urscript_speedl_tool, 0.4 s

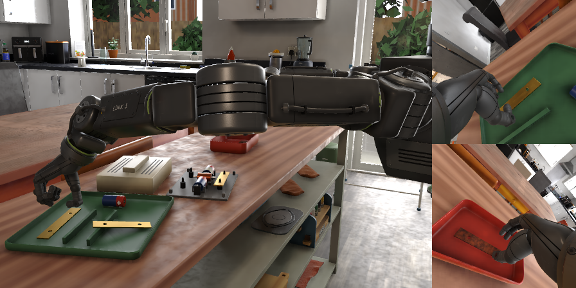R 86 287 1406, -1 100 1, -88 -1 48, 33, tips 13 16 105, 20 62 105, 5 62 105, -8 34 56, -18 33 50. L -297 311 749, 1 100 -5, 99 -2 -14, 16, tips 13 -18 90, 14 -58 90, 5 -37 62, -9 -34 55, -18 -33 49. Camera 346, 0 23 97, 100 -1 0

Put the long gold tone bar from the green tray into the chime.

speedl(in_tool([0.000, 0.000, 0.000, 0.00, 0.00, 0.00]), a=5) # right
rq_move(150) # right
set_thumb([0.000, 0.000, 0.000]) # right
set_index([0.000, 0.000, 0.000]) # right
set_middle([0.000, 0.000, 0.000]) # right
set_ring([0.000, 0.000, 0.000]) # right
set_little([0.000, 0.000, 0.000]) # right
speedl(in_tool([0.000, -0.001, 0.005, -0.01, 0.00, -0.01]), a=5) # left
rq_move(193) # left
set_thumb([0.000, 0.005, 0.002]) # left
set_index([-0.001, -0.007, 0.003]) # left
set_middle([0.000, 0.000, 0.000]) # left
set_ring([0.001, 0.000, 0.003]) # left
set_little([0.000, 0.001, 0.002]) # left
